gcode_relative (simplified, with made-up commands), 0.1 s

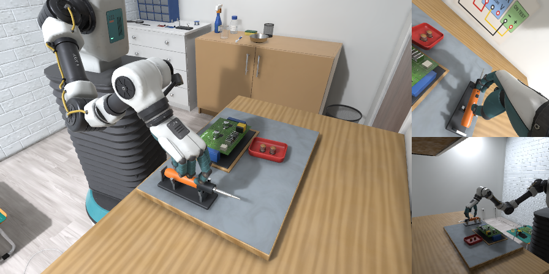R 591 -427 89, -3 0 -100, 99 -14 -3, 38, tips 15 21 125, 24 73 125, 6 73 125, -10 40 66, -21 39 60. Base. Camera 788 -792 475, -32 75 -58, 92 38 -1

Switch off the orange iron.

G91 G1 X-1.8 Y1.1 Z10.0 A0.1 B-0.5 C0.0 S81.4
M100 (thumb) 0.0 -5.5 0.0
M100 (index) 0.0 9.5 -0.4
M100 (middle) 0.0 5.5 0.1
